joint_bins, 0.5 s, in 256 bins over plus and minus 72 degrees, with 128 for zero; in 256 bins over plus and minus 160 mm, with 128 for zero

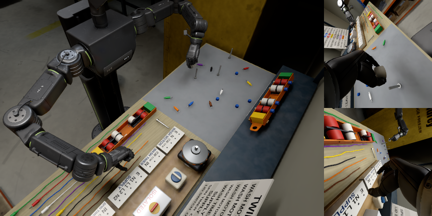R joints 81 73 -85 86 138 -69 -112, 513 -326 971, 41 25 -88, -27 95 14, 31, tips 13 10 105, 13 69 106, 5 37 62, -8 33 55, -18 32 50. L joints 104 91 -101 127 108 -65 -49, 380 297 984, 14 14 -98, -19 98 11, 19, tips 13 -18 104, 13 -60 105, 5 -37 53, -9 -35 47, -18 -35 43. Torso joints 692. Base. Camera 820 -501 1748, -38 47 -79, 77 64 1

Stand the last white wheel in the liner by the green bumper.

128 128 128 128 128 128 128 98 128 128 128 128 128 128 128 128 128 128 128 128 128 128 128 130 83 122 121 139 135 165 10 128 128 128 128 128 128 128 128 128 128 128 128 128 128 128 127 128 128 128
